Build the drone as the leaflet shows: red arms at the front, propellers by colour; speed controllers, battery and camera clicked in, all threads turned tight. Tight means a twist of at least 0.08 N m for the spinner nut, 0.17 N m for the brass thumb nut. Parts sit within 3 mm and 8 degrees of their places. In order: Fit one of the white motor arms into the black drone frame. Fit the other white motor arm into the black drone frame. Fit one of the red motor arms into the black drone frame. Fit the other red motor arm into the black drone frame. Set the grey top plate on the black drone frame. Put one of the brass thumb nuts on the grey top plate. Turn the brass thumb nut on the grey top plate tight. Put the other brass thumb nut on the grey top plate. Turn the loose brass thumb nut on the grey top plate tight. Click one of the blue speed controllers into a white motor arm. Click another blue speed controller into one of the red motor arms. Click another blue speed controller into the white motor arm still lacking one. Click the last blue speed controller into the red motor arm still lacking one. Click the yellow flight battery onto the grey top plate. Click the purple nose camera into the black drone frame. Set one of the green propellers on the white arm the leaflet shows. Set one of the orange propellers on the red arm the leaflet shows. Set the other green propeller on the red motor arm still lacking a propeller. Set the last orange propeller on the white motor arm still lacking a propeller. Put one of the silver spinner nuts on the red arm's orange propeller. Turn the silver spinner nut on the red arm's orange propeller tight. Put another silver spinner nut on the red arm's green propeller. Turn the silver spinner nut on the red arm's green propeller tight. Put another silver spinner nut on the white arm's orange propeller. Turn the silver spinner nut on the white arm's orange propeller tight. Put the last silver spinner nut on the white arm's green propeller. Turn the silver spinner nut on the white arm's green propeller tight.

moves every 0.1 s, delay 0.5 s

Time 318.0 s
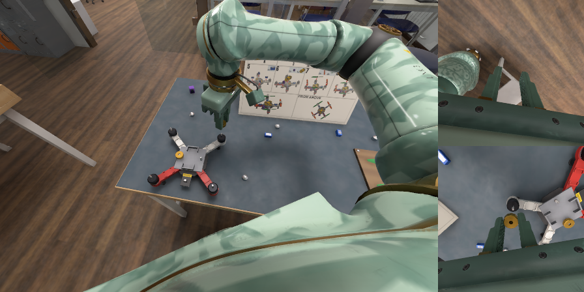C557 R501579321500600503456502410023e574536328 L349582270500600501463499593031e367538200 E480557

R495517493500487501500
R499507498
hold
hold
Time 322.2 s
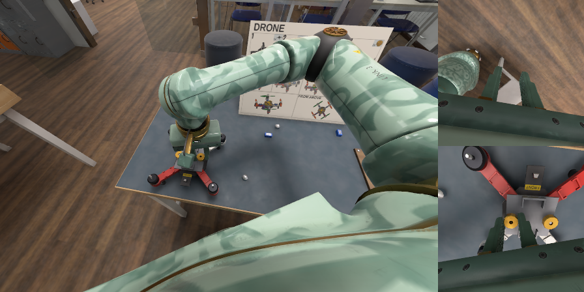C557 R487595303500600501400500491023e554538329 L349581270500600501463499593031e367538200 E480557

R501500499500549499500
R501500498500556499500e497483499
R501500498500557499500
R501500498500558499500
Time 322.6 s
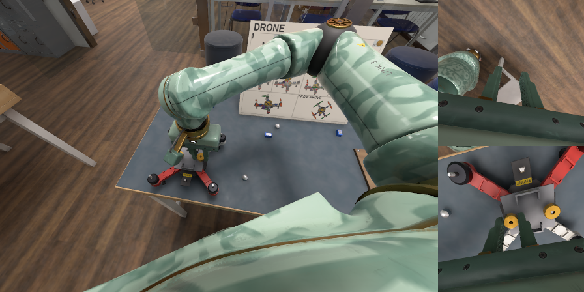C557 R487595303500600501402500520023e553534329 L349581270500600501463499593031e367538200 E480557

R501500498500558499500
R501500498500558499500
R501500498500556499500
R501500498500542499500e496488497
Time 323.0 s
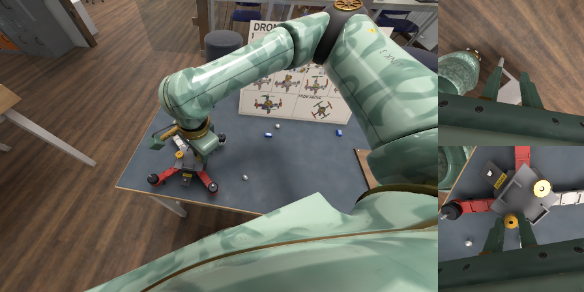C557 R487594303500600501438499579023e553528329 L349581270500600501463499593031e367538200 E480557

R501500498500528499500
R501500498500521500500
R501500498500519500500
R501500498500518500500
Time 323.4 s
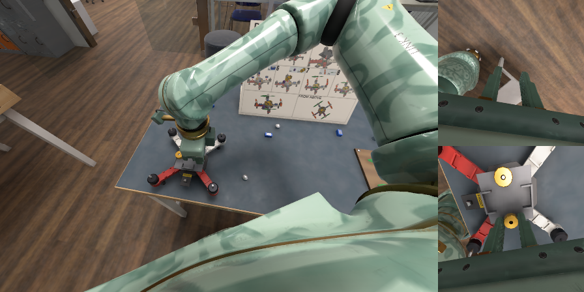C557 R487594303500600501519499598023e551519328 L349581270500600501463499593031e367538200 E480557

R501500498500521499500
R501500498500535499500
R501500498500547499500
R501500498500542500500
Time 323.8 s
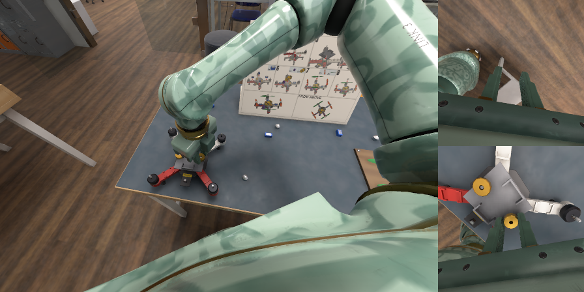C557 R487594303500600502557499582023e550515327 L349581270500600501463499593031e367538200 E480557

R501500498500527500510
R501500498500505500509
R501500498500485500500
R500500499500463500500
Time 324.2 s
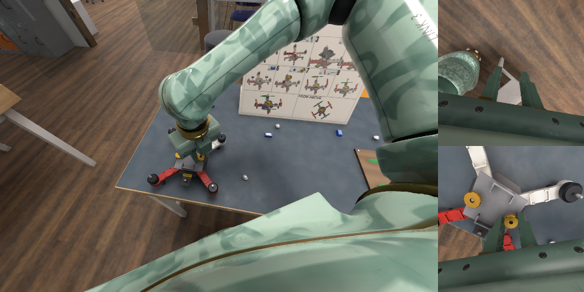C557 R487594303500600501586499551023e548511325 L349581270500600501463499593031e367538200 E480557

R500500500500447500500
R500499500499440500500
R500499500499439500500
R500499500500439500500e507524507
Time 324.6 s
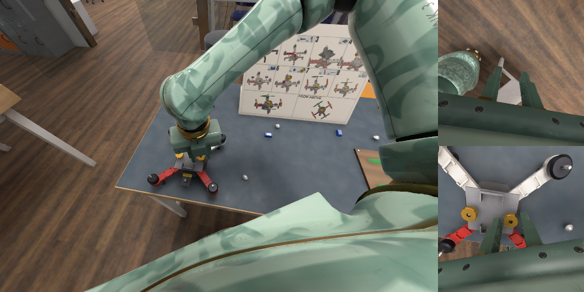C557 R487595303500600501597499526032e547507324 L349581270500600501463499593031e367538200 E480557

R500499500500439501500
R501500500500438501500
R501500499500438500500
R500500499500439500500
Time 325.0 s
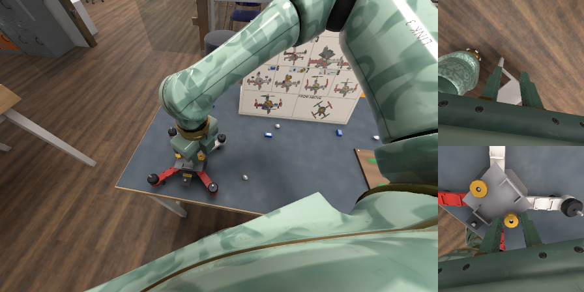C557 R487594303501600501553499585032e549513326 L349581270500600501463499593031e367538200 E480557

R500500500500439500500
R500500500500439501500
R500499500500439501500
R500499500500438500500e501523500
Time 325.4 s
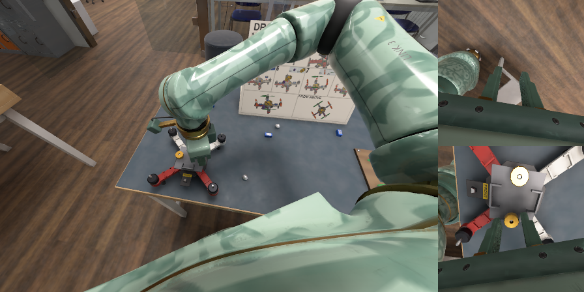C557 R487594303500600501467499594032e552523329 L349581270500600501463499593031e367538200 E480557

R501500500500439500500
R501500500500439500500
R500500500500439501500
R500500499500438501500
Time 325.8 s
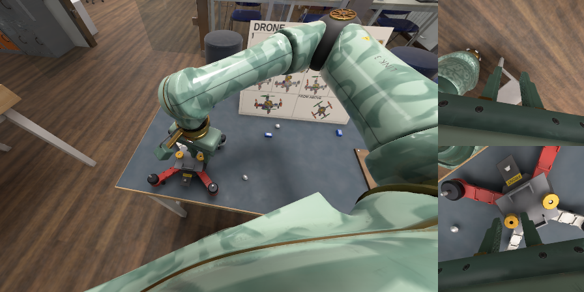C557 R487594303500600501406500533032e553531329 L349581270500600501463499593031e367538200 E480557

R500500499500438500500e499523497
R500500500500439500500
R500500500500439500500
R501500500500439500500
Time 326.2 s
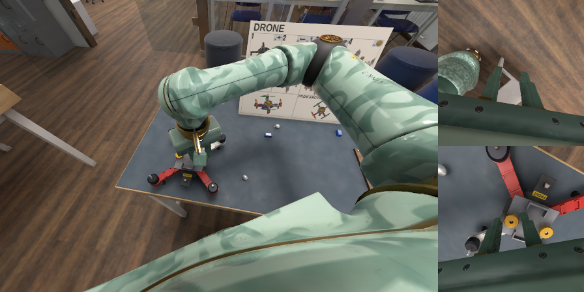C557 R487595303501600501415501447032e554541329 L349582270500600501463499593031e367538200 E480557

R501500499500441500500e498522494
R500500499500455500500
R500500500500472500486
R500500500500495500500
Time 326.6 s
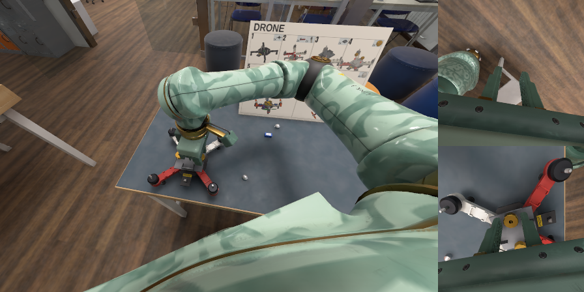C557 R487595303501600501488501401032e553550328 L349582270500600501463499593031e367538200 E480557

R500499500500515500500
R500499499500537500500
R500499499500553500500e503483505
R500499499500560500494
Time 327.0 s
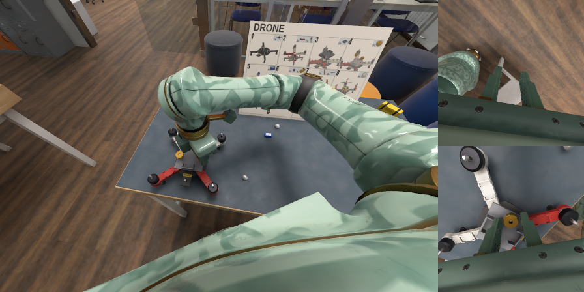C557 R487595303501600501559501419032e552558326 L349582270500600501463499593031e367538200 E480557

R500499499500561500500
R500499499500561499500
R500499499500559499500e500480504
R500499499501545499500
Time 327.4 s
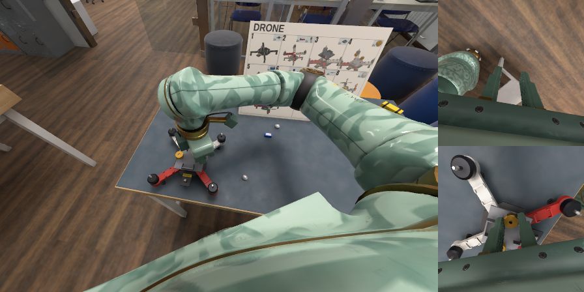C557 R487595303501600501531501405023e553556327 L349582270500600501463499593031e366538200 E480557

R501499500501529500500
R500499500500522500500
R500499499500521500500
R500499499500520500500
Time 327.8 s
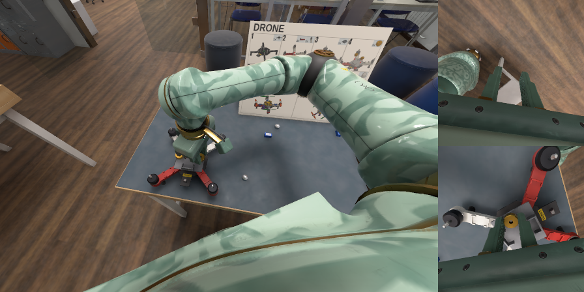C557 R487595303501600501445501416023e554547329 L349582270500600501463499593031e366538200 E480557

R500499499500522500500
R500500499500536500500
R501500499500552499500
R501500499500560499500e498482500
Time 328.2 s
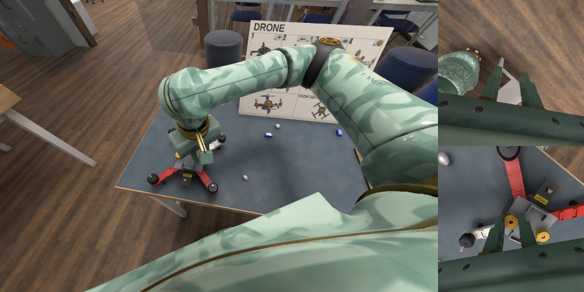C557 R487595303501600501414501448023e554542329 L349581270500600501463499593031e367538200 E480557

R501500499500561499500
R501500499500561499500
R501500499500561499500
R501500499500561499500
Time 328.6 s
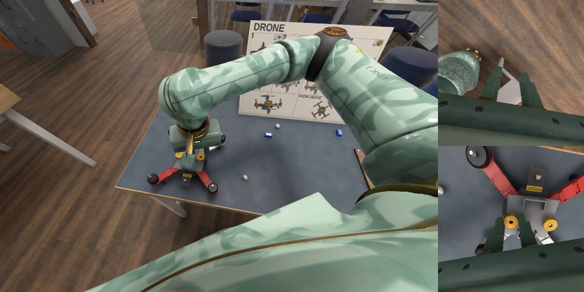C557 R487595303500600501400500491023e554538329 L349581270500600501463499593031e366538200 E480557

R501500499500561499500
R501500499500562499500e494482496
R501500499500559499500
R501500499500545499500
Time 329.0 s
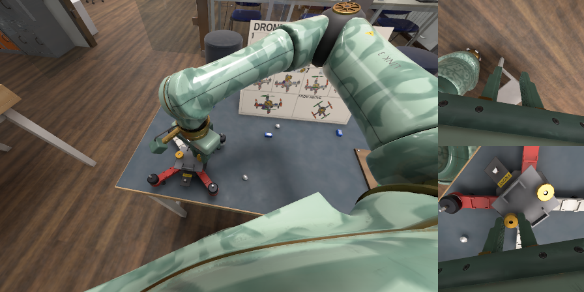C557 R487595303500600501431499572023e553529329 L349581270500600501463499593031e367538200 E480557

R501500499500529500500
R501500499500522500500
R501500498500520499500
R501500498500520499500
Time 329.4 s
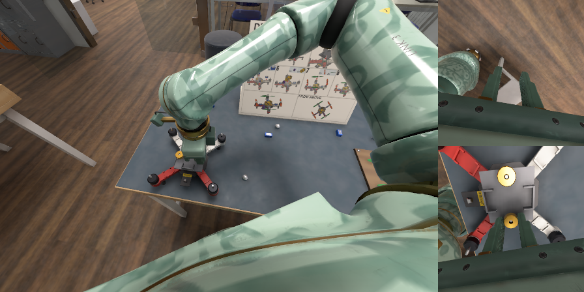C557 R487595303500600501513499599023e551520328 L349581270500600501463499593031e367538200 E480557

R501500498500523500500
R501500498500536500500
R501500498500549499500
R501500498500544499500
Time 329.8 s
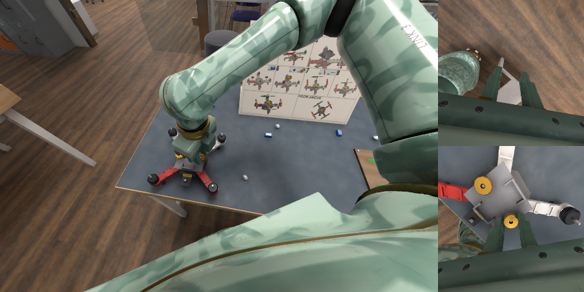C557 R487595303500600501554499584023e550515327 L349582270500600501463499593031e367538200 E480557

R501500498500529499500
R501500498500514500500
hold
hold
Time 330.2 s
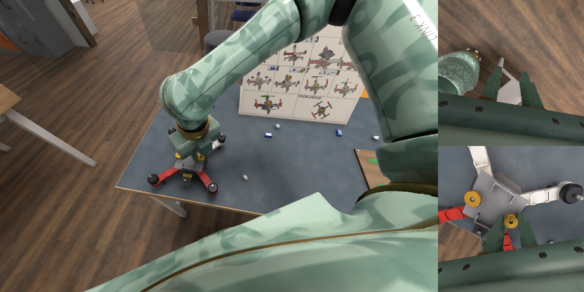C557 R487595303500600501585499552023e549511325 L349581270500600501463499593031e367538200 E480557

R500499499500500500500
hold
hold
hold
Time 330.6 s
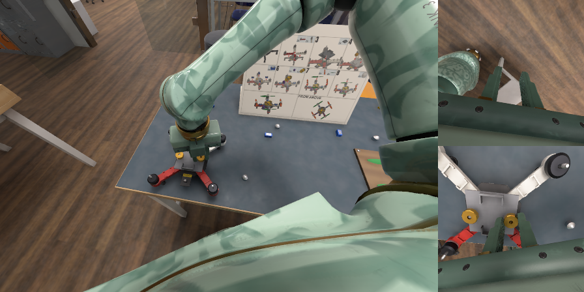C557 R487595303500600502599499517023e547506323 L349582270500600501463499593031e367538200 E480557

R500499499500500500500
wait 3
R500500499500498500510
R501500499500490500509
R501500499500480500500
R501499500499463500500
R500499500499448500500
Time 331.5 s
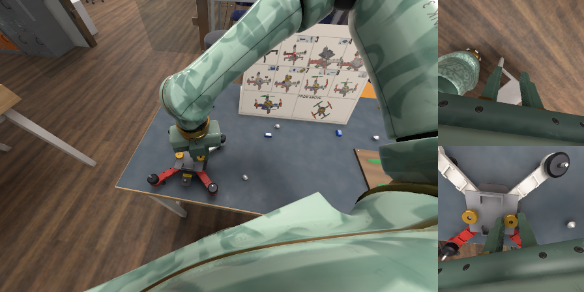C557 R487595303500600502599499516023e546506323 L349581270500600501463499593031e367538200 E480557

R500500500500440500500
R500500500500438500500
R500500499500439500500
R500499500499439501500
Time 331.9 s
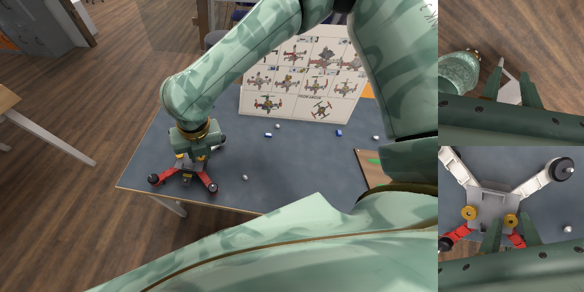C557 R487595303500600502595499530032e547507324 L349581270500600501463499593031e367538200 E480557

R501499500499438501500
R501500500500439500500
R500500499500439500500
R500500499500439500500e503523503
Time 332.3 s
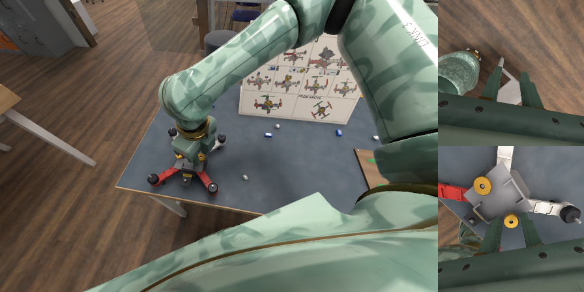C557 R487595303501600501543498590032e550516327 L349581270500600501463499593031e367538200 E480557

R500500500500438501500
R500500500500438501500
R500499500500438500500
R501499500500439500500
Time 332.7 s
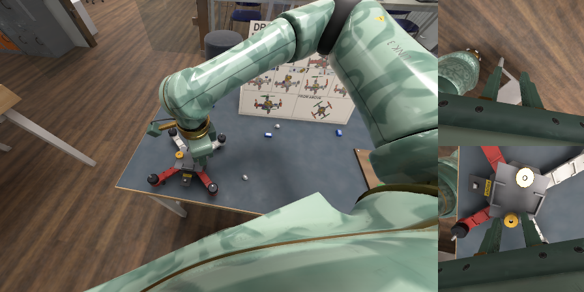C557 R487595303501600501456499590032e552524329 L349581270500600501463499593031e366538200 E480557

R500500500500439501500
R500500499500439501500e501524498
R501500499500439500500
R501500499500439500500
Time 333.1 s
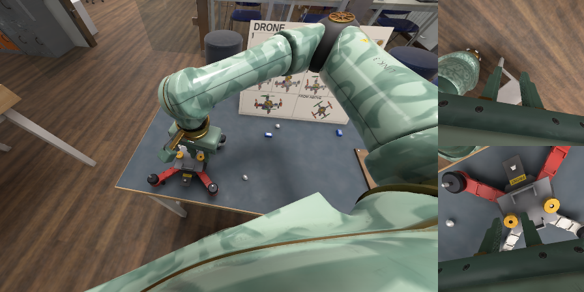C557 R487595303500600501402500522032e553533329 L349581270500600501463499593031e367538200 E480557

R500500500500439500500
R500500500500438500500e499523496
R500499500500439500500
R500499500500442500500
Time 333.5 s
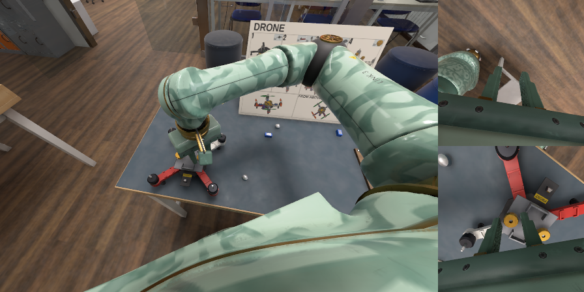C557 R487595303500600501422501437032e554542329 L349581270500600501463499593031e367538200 E480557

R500500500500455500500
R500500500499472500486
R501500500500494500500
R501500500500515500500e501498501
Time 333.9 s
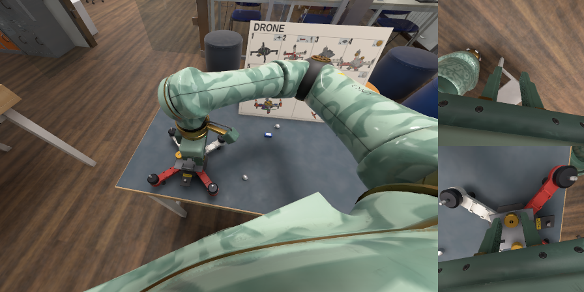C557 R487595303501600501500501400032e553551328 L349582270500600501463499593031e367538200 E480557

R501500499500537500500
R501500499500553500494
R501500499500561500500
R501500499500562499500e501479504
